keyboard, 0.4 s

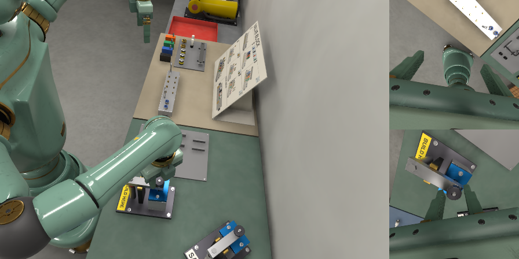R -14 645 339, 0 100 0, 78 0 62, 36. L -127 507 883, 0 100 0, 33 0 -94, 110. Base. Camera 1653, 10 76 64, 99 -13 0

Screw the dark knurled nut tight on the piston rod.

R> q41
